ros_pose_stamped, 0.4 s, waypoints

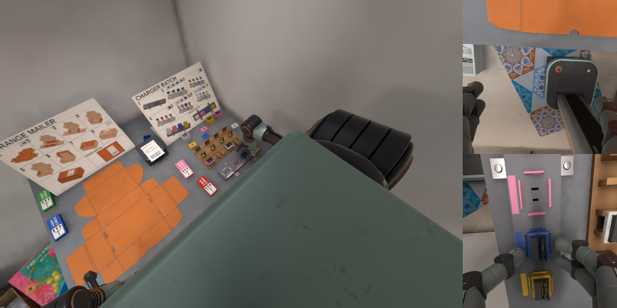R 373 -414 53, 6 -1 -100, 100 0 6, 35, tips 0 -27 146, 12 26 147, -12 26 147. L 250 269 141, 0 0 -100, 0 -100 0, 126, tips 0 75 145, 12 -74 147, -12 -74 147. Base. Camera 99 -47 816, 36 -35 -86, -69 -72 0
right_pose: {position: {x: 0.3728, y: -0.4136, z: 0.0531}, orientation: {x: 0.708, y: 0.706, z: 0.018, w: 0.026}}
right_gripper: {position: 0.0355}
right_thumb: {thumb_x: 0.0000, thumb_y: -0.0269, thumb_z: 0.1457}
right_index: {index_x: 0.0115, index_y: 0.0256, index_z: 0.1467}
right_middle: {middle_x: -0.0115, middle_y: 0.0257, middle_z: 0.1468}
left_pose: {position: {x: 0.2503, y: 0.2692, z: 0.1408}, orientation: {x: -1.000, y: 0.000, z: 0.001, w: 0.000}}
left_gripper: {position: 0.1261}
left_thumb: {thumb_x: 0.0000, thumb_y: 0.0751, thumb_z: 0.1454}
left_index: {index_x: 0.0115, index_y: -0.0741, index_z: 0.1465}
left_middle: {middle_x: -0.0115, middle_y: -0.0741, middle_z: 0.1465}
base: {forward: 0.0000, left: 0.0000, turn_left: 0.000}

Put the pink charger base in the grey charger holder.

right_pose: {position: {x: 0.3948, y: -0.3774, z: 0.0775}, orientation: {x: 0.708, y: 0.706, z: 0.019, w: 0.023}}
right_gripper: {position: 0.0522}
right_thumb: {thumb_x: 0.0000, thumb_y: -0.0352, thumb_z: 0.1456}
right_index: {index_x: 0.0115, index_y: 0.0342, index_z: 0.1466}
right_middle: {middle_x: -0.0115, middle_y: 0.0335, middle_z: 0.1467}
left_pose: {position: {x: 0.2502, y: 0.2692, z: 0.1409}, orientation: {x: -1.000, y: 0.000, z: 0.000, w: 0.000}}
base: {forward: -0.0001, left: 0.0001, turn_left: 0.000}
